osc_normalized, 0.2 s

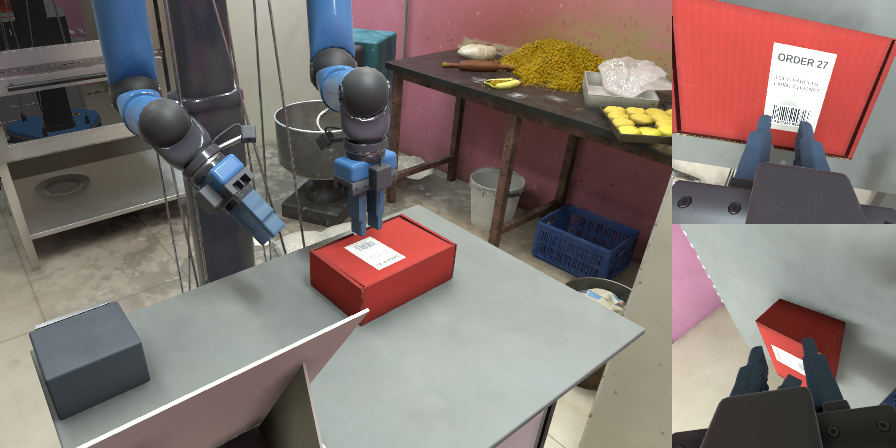R 481 -169 175, 61 41 -68, -74 -3 -67, 36. L 513 2 144, 7 0 -100, 2 -100 0, 25. Base. Camera 1125 -506 604, -70 51 -50, 59 81 0

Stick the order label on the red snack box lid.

[0.002, 0.002, -0.002, 0.000, 0.000, 0.000, -0.48, 0.003, 0.206, 0.106, 0.008, -0.033, -0.001, -0.26, 0.000, 0.000, 0.000]
